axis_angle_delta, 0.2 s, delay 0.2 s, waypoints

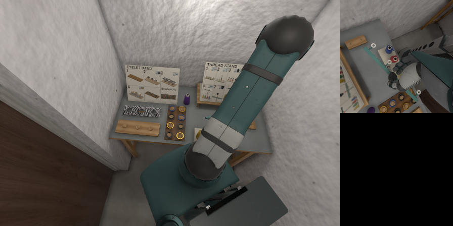R 266 -370 313, 63 -19 -75, -75 8 -66, 30, tips 15 26 124, 21 71 125, 4 71 125. Base. Camera 0 143 1073, 46 -23 -86, -44 -90 0

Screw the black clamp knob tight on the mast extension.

position: 0.5 -0.4 0.0; rotation: -0.25 0.11 0.96 50.8; gripper: 3.1; thumb: 0.0 -0.1 0.0; index: 0.0 0.0 0.0; middle: 0.0 -0.2 0.0
base: 0.0 0.0 0.0
